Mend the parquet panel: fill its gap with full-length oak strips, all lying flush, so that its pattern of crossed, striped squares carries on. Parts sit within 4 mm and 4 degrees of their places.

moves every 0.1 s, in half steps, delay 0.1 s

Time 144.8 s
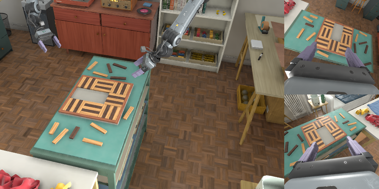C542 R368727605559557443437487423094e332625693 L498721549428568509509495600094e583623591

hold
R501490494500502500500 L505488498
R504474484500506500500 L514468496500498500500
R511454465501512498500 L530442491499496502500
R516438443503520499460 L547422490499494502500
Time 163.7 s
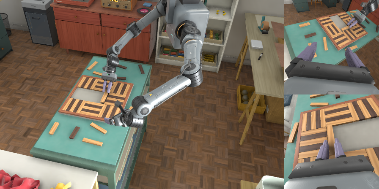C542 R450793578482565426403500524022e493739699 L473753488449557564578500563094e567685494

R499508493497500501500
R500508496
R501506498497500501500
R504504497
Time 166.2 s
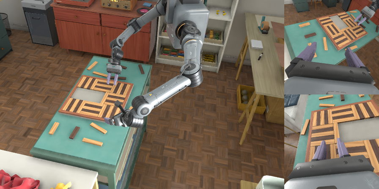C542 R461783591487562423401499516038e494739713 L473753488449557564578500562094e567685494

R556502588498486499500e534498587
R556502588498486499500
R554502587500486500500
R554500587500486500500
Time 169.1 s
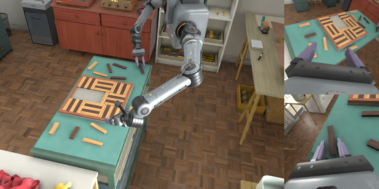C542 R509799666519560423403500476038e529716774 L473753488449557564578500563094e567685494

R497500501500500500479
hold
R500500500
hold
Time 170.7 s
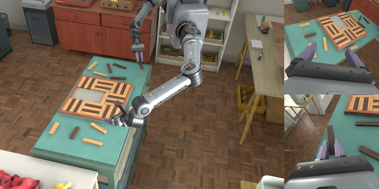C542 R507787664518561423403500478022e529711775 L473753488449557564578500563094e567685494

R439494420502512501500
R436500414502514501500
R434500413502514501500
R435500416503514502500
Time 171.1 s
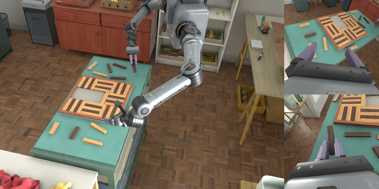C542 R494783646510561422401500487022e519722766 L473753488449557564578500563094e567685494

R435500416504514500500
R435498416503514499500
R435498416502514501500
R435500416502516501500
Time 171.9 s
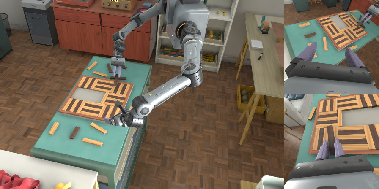C542 R465784608494564424400501508022e498737730 L473753488449557564578500563094e567685494

R436522418503514502500
R442522427502514501500
R452522439500510500500
R468518459500508500500
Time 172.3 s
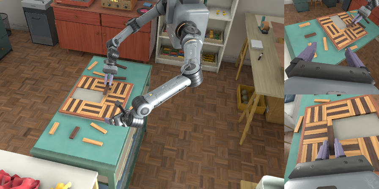C542 R451788590486566426402500519022e492737709 L473753488449557564578500563094e567685494

R479512477
R491506491502502501500
R498502499
hold
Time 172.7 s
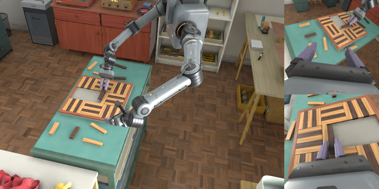C542 R446791584484566427402500522022e491736701 L473753488449557564578500563094e567685494

hold
hold
R497506489
R493510476
R494512474
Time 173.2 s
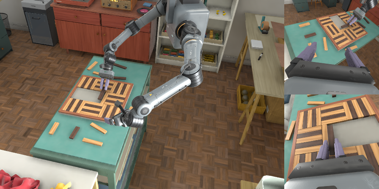C542 R446791583483567427402500522022e491736700 L473753489449557564578500563094e567685494

R495512481
R495510488497502501500
R498506492
R499508497497500501500
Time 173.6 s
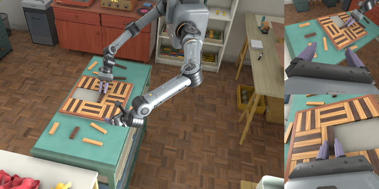C542 R444793578483566427403500522022e491736695 L473753488449557564578500563094e567685494

R501508498
R506506501497500501500
R510502499
R507502499
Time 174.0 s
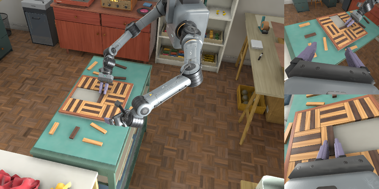C542 R445795578483565426403500523022e492737695 L473753488449557564578500563094e567685494

hold
hold
hold
R503500499499500497510
R503500499499500497507
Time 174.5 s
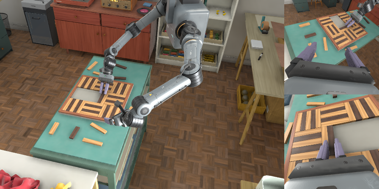C542 R445795578482564425403499523022e492738695 L473753488449557564578500563094e567685494

R503500499500500500500
hold
hold
hold
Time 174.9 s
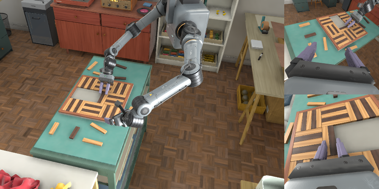C542 R446795577483564425403500523029e492738695 L473753488449557564578500563094e567685494

hold
hold
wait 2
R503490499
R506478497
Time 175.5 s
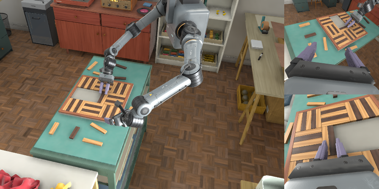C542 R446795578483564425403500523029e492738695 L473753488449557564578500563094e567685494

R518466487500502500500
R535460478498504499509
R555466467497506501500
R568474460497508501500
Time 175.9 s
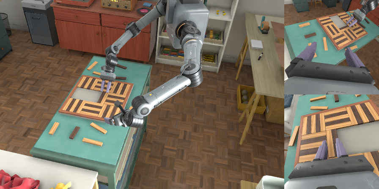C542 R450788575482564425403500524029e492738696 L473753488449557564578500563094e567685494

R576484453497508501500
R577496452497508501500
R579504453496508503500
R579510453496508503500
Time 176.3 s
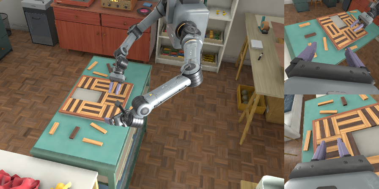C542 R464785567477563425404500529038e497742693 L473753488449557564578500563094e567685494

R579516453496510500500e540528465
R579518453496510500500e541526463
R572522458497508501500e532518463
R558520466499506502500e526512466
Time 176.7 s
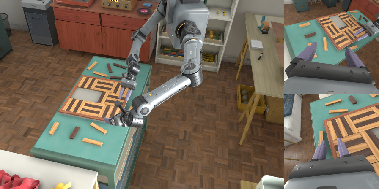C542 R483788555471560425407501537038e505748686 L473753488449557564578500562094e567685494

R539516476499504502500
R524512486
R510506494499502502500
hold
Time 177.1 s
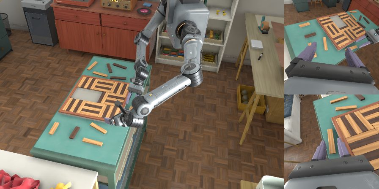C542 R493791549468559426408500540038e509750680 L473753488449557564578500563094e567685494

hold
hold
hold
R498508495
R499516490500498500500
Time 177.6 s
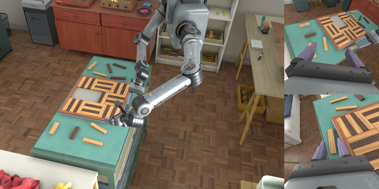C542 R493792549467559426409500540038e509750680 L473753488449557564578500563094e567685494

R498524487
R497528489
R498526495
R501518498
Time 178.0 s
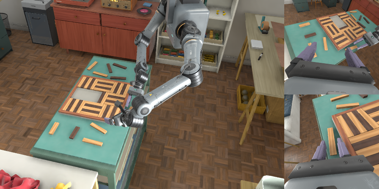C542 R493797546468559426408500540038e510750677 L473753488449557564578500563094e567685494

R502510501
hold
hold
R498500499501498498479
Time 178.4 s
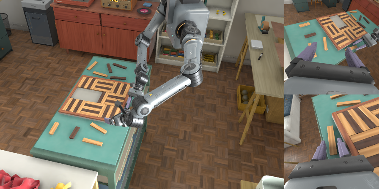C542 R493799546468559426408500540038e511750676 L473753488449557564578500563094e567685494

hold
R499500502500500500500
hold
hold
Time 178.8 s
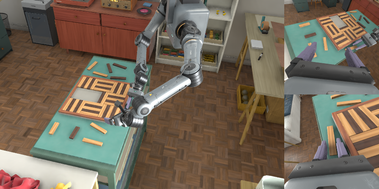C542 R493799546469559426408500539026e511750676 L473753488449557564578500563094e567685494

hold
hold
R500500500500500500494
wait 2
R500486500
R498468499
R494452503
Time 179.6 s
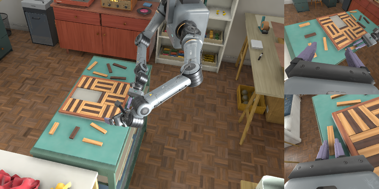C542 R493798546468559426408500539022e510750676 L473753488449557564578500563094e567685494

R486442508
R470448520500496500500e484496525
R454462534503494499500
R436482549503494499500
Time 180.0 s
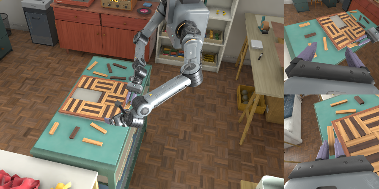C542 R491788548469559425408500539022e507748680 L473753488449557564578500563094e567685494

R423494556503492499500
R417500559504492497500
R416502561504492497500
R416504561504492497500
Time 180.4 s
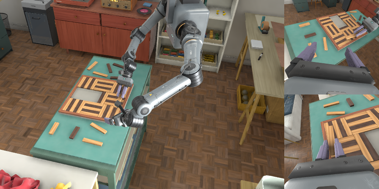C542 R473784560474561425406500533022e500745690 L473753488449557564578500563094e567685494

R416508561503492499500
R416512561503492499500e477478529
R419516560505492498500e478478522
R430518552505492498500
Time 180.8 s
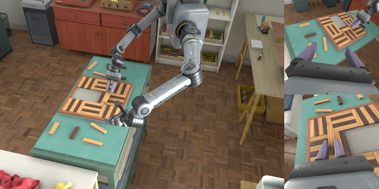C542 R455786574479563425404500527022e494740698 L473753488449557564578500563094e567685494

R439518544503494499500
R457514531502496501500
R476510519
R489506508
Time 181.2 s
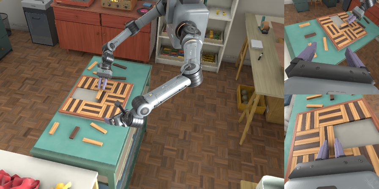C542 R442789583483565426403500523022e490736700 L473753488449557564578500563094e567685494

R496502503500500500500
R500500500
hold
hold
R498504487
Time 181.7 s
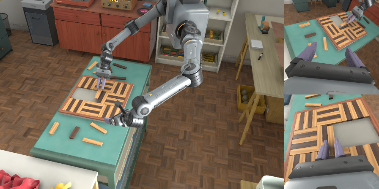C542 R440790585483565426402500522022e490735700 L473753488449557564578500563094e567685494

R496510475
R494512474
R495512481497500501500
R498510487
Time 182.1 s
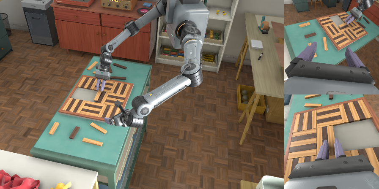C542 R439792581483565426402500522022e490735695 L473753488449557564578500563094e567685494

R499510493
R500508496497500501500
R501508498
R505506498497500501500
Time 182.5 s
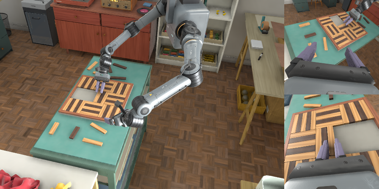C542 R439794579483564425402500522022e491735693 L473753488449557564578500563094e567685494

R508502498
hold
hold
hold
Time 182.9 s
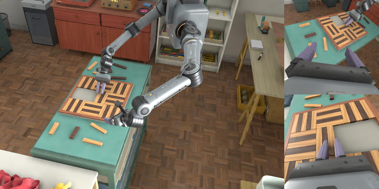C542 R440795579483563424402500522022e491736694 L473753488449557564578500563094e567685494

R503500499500500500510
R503500499500500500507
hold
hold
hold
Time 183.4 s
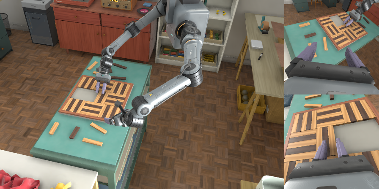C542 R440795579483563424402499522032e491736694 L473753488449557564578500563094e567685494

hold
hold
hold
R500488504
R500474509500498500500
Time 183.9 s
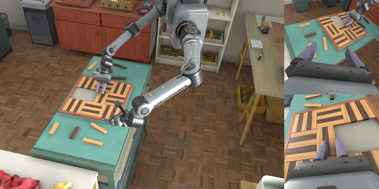C542 R440795579483563424402500522029e491736694 L473753488449557564578500563094e567685494

R501460523500496500500
R502454542498494499509
R503460564498488499500
R505470581498486499500
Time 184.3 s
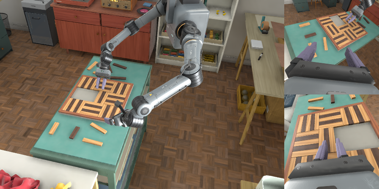C542 R440787584485562423402500519029e490735701 L473753488449557564578500563094e567685494

R505484590497484501500
R506496595497484501500e510494572
R506500597497484498500
R506502595497482498500
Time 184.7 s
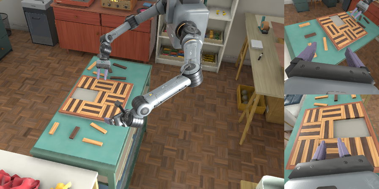C542 R441783603493561421400499508038e490732718 L473753488449557564578500563094e567685494

R505500594497482501500
R504500596497484501500
R506500595498484499500
R506500595498484499500
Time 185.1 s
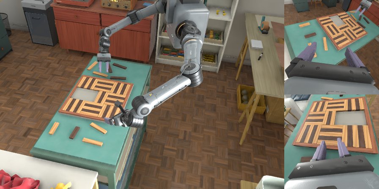C542 R442783625503560420400499495038e493728732 L473753488449557564578500563094e567685494

R505506594497484498500
R506512595497484498500
R506518595498484499500
R505524594498484499500
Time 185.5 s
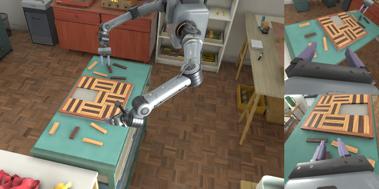C542 R444784643512558419401500485038e495723742 L473753488449557564578500563094e567685494

R503528584498484499500
R503526568498488499500
R501522547498492499500e488480500
R502516529500494500500e491482500
